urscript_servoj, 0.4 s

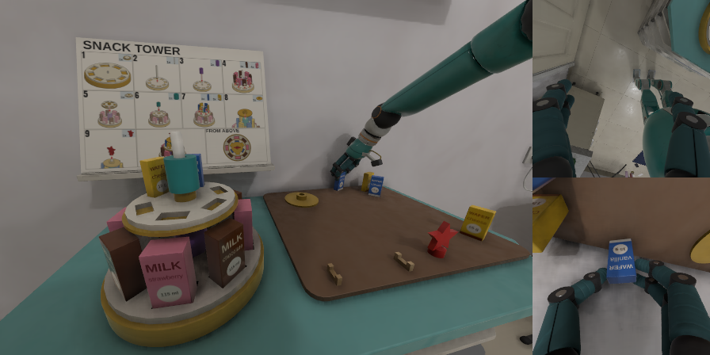R joints 80 87 -105 59 138 -34 -120, 546 -641 73, 50 -1 -87, 2 100 0, 31, tips 0 -25 146, 12 25 147, -12 22 147. L joints 93 103 -52 126 -60 101 -38, 312 325 322, 0 0 -100, 0 -100 0, 126, tips 0 75 145, 12 -74 147, -12 -74 147. Torso joints 469. Base. Head -35 18. Camera 184 -53 264, 78 -54 -31, -57 -82 0
servoj([1.4029, 1.5149, -1.8278, 1.0351, 2.4027, -0.5893, -2.0860]) # right
rq_move(191) # right
set_thumb([0.000, -0.025, 0.146]) # right
set_index([0.012, 0.025, 0.147]) # right
set_middle([-0.012, 0.022, 0.147]) # right
servoj([1.6231, 1.7906, -0.9031, 2.2024, -1.0528, 1.7671, -0.6697]) # left
rq_move(0) # left
set_thumb([0.000, 0.075, 0.145]) # left
set_index([0.012, -0.074, 0.147]) # left
set_middle([-0.012, -0.074, 0.147]) # left
set_torso([0.469])
set_base([0.000, 0.000, 0.0000])
set_head([-0.6070, 0.3138])

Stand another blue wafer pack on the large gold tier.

servoj([1.4078, 1.5183, -1.8306, 1.0416, 2.3973, -0.5884, -2.0799]) # right
rq_move(232) # right
set_thumb([0.000, -0.013, 0.142]) # right
set_index([0.012, 0.018, 0.144]) # right
set_middle([-0.012, 0.014, 0.145]) # right
set_base([0.000, 0.000, 0.0001])
set_head([-0.6048, 0.3139])
